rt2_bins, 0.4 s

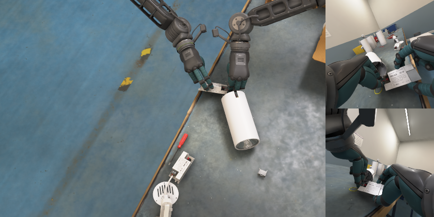R 465 198 35, 35 65 -67, 70 29 65, 34, tips 15 22 124, 24 71 125, 6 71 125, -10 43 56. L 456 274 28, 33 -1 -94, -84 -45 -29, 0, tips 14 -40 125, 17 -50 125, 6 -44 69, -10 -41 61. Base. Camera 1242 498 1352, -42 -27 -87, -42 90 -8

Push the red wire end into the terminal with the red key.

0 128 128 128 128 128 128 204 128 128 128 128 128 128 128 128 128 128 128 128 128 124 127 128 128 128 255 128 128 128 128 129 127 128 128 128 128 128 128 128 128 128
